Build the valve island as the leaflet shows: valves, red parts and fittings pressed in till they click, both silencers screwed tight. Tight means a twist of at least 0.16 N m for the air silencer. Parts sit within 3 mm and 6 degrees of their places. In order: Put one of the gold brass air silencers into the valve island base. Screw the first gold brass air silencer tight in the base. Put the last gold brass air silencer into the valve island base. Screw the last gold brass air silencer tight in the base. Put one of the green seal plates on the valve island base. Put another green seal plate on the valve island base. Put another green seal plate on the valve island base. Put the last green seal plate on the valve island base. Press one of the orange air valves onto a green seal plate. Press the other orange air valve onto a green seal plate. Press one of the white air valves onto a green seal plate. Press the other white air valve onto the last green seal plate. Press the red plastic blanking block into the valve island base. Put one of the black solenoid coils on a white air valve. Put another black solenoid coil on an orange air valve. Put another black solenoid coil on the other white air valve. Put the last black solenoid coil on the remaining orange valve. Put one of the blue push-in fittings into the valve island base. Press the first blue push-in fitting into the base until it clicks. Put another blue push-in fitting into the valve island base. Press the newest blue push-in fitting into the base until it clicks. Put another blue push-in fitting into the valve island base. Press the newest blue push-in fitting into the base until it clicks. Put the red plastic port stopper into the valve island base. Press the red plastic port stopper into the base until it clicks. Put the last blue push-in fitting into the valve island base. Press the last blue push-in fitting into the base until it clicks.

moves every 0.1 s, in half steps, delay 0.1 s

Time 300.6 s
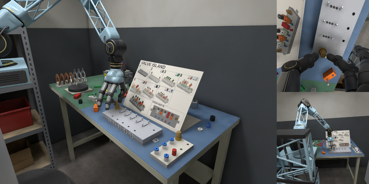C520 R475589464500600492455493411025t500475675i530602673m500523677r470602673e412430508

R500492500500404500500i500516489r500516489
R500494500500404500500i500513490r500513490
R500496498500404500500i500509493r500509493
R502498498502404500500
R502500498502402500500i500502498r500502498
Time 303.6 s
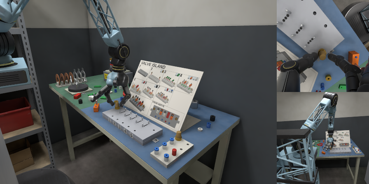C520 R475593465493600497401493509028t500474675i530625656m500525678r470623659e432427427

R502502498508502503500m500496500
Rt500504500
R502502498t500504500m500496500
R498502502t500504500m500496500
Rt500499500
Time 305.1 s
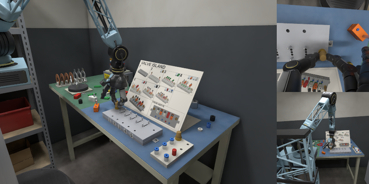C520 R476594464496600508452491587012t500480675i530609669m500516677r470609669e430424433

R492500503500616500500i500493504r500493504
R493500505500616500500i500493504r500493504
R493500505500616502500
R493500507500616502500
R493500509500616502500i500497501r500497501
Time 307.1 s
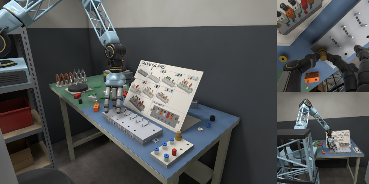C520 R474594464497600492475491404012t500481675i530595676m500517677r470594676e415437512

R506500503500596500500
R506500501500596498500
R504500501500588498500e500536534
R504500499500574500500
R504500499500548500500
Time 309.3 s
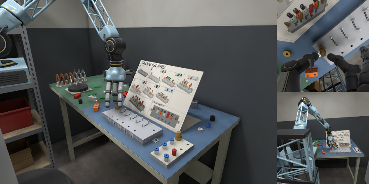C520 R475587465501600491516491402025t500475676i530615665m500523678r470611667e412428506

R500498500502404500500i500509493r500513491
R500498500502402500500t500499500i500504496r500507495
R498500498502400500500i500505496r500503497
R500500500500400500500i500505496r500501499
R500498500500400500500
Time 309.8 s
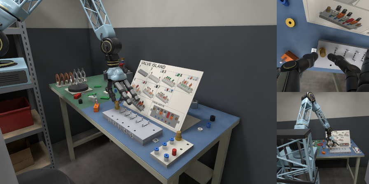C520 R475588465507600495587491451026t500474676i530623658m500524678r470624658e415419485

R500498498502400500500i500501499
R499500496502398500500i500501499
R500500498502398500500
R500500500502396502500i500502498
R500498500502394502500
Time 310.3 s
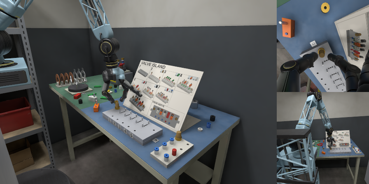C520 R475588465508600503591492541027t500474676i530623659m500524678r470625657e418415463

R502498498502388500500
R500500498502384500500e516504423
R500500500502382502500i500503497
R500500500502380502500
R502502498502380500500
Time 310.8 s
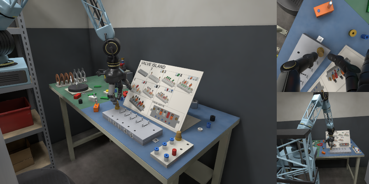C520 R475587465501600508509492599027t500474676i530622659m500524678r470625657e422416444

R500504498502382500500
R500508500500382500500
R502514502500380500500
R502520502500380500500e528532464
R502524500500390502500e527532472
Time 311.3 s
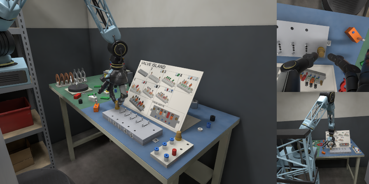C520 R475590465493600505416492554027t500474676i530622659m500524678r470625657e428422430

R500522500500412500500
R498518500500440500500
R498508500500470500500
hold
hold
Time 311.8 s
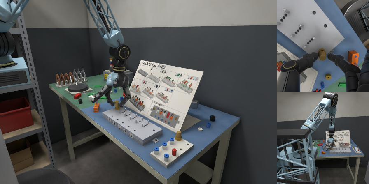C520 R475594465491600501401491509027t500474676i530622659m500524678r470625657e432427427

R500500500
Rt500503500i500502498m500498500
Rt500505500m500496500
R500502500
Rt500505500i500503497m500496500
R500504500t500499500m500496500
Rm500496500
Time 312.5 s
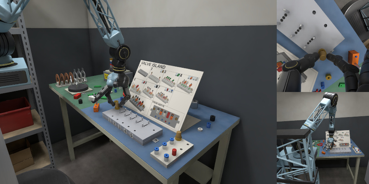C520 R475594465491600501401491509018t500478676i530621660m500519678r470625657e432427427

R500502500500502500500t500503499m500497499
R500500500500506500500t500516494i500501499m500480491r500496504
R500500500500514500500t500527488i500498502m500465481r500493506
R500500500500526500500t500532484i500494505m500457474r500493506
R498500500500542500500t500530485i500493506r500492506
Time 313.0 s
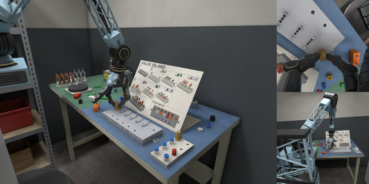C520 R475594465491600501402491516013t500480675i530619662m500516677r470620661e432427428

R498500500500564500500t500530485i500492506r500492506
R498500500500584500500i500494504r500492506
R496500501500602500500i500495503r500492505
R496500501500612500500i500496503r500492505
R494500503500616500500i500494503
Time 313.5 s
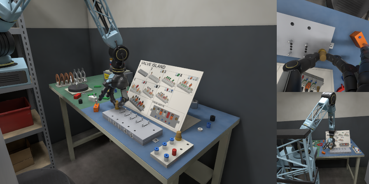C520 R476594465495600507436492576013t500480675i530608670m500516677r470608670e430423435

R494500503500616500500r500494503
R493500505500616502500i500500499m500459475
R493500505500616502500i500506496r500495502
R493500507500616502500r500495502
R493500509500616500500r500495502e486490580
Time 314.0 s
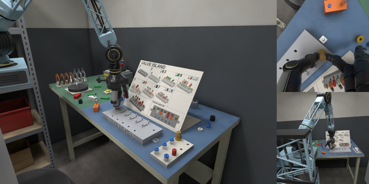C520 R476594464503600508534491594013t500480675i530602674m500516677r470599674e427420448

R493500509500616500500
R495500511500614500500
R496500513500612500500
R498500512500610500500
R498500514500608500500
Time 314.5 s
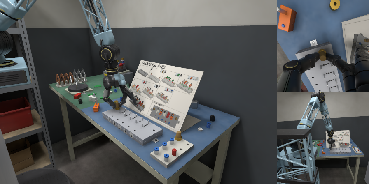C520 R475595463509600502598491519013t500480675i530603674m500516677r470595676e423420469

R500500514500606500500
R502500514500602500500
R502500514500600500500
R504500512500600500500
R504500512500598500500
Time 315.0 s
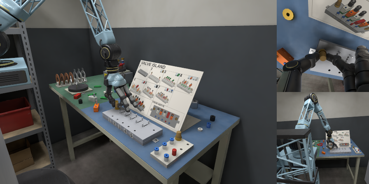C520 R474595463506600494573492433013t500480675i530603674m500516677r470595676e419425492

R506500511498596500500e480546597
R505500509500596500500e482550591
R505500509500596500500e486550578
R507500507500596500500
R507500505500596500500
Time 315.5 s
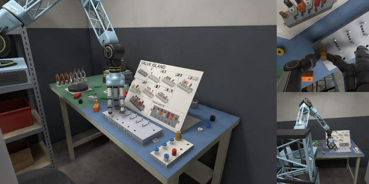C520 R474595464499600492495492400013t500481675i530603674m500517677r470595676e415437513

R504500503500596500500
R504500503500596500500
R504500501500594500500m500456474r500499501e501542538
R502500502500584500500
R502500500500568500500
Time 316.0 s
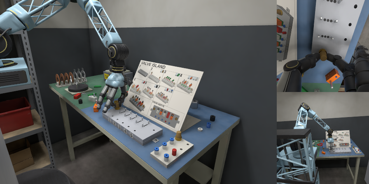C520 R475595465493600495422491438012t500481675i530603674m500517677r470595676e415447523

R500500500500538500500
hold
R500498500500502500500
hold
hold
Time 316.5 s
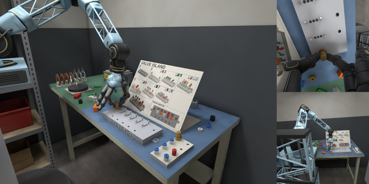C520 R475595465492600496409491459012t500481675i530603674m500517677r470595677e415449524

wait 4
R500496498t500521491i500504498m500468484
R500494498500498500500t500506498i500501499m500490497
R500492498500494500500t500499500i500499500m500500501
R500488500500486500500i500499501m500501500
R500484500500464500500t500500499
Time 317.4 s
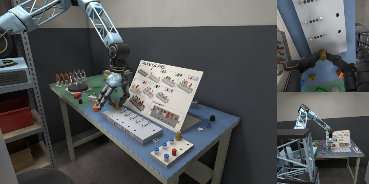C520 R475594464492600496411491456016t500479676i530603673m500519678r470595677e415448523

R498482500500442500500t500500499m500500499e486470488
R500480500500422500500t500497500i500503498m500503499r500506497e485462480
R498480500500408500500t500496500m500504499e484452470
R500482500500402500500i500506496m500503500r500509495e487448461
R500486500500402500500t500497500i500512492m500502500r500516491e492448455
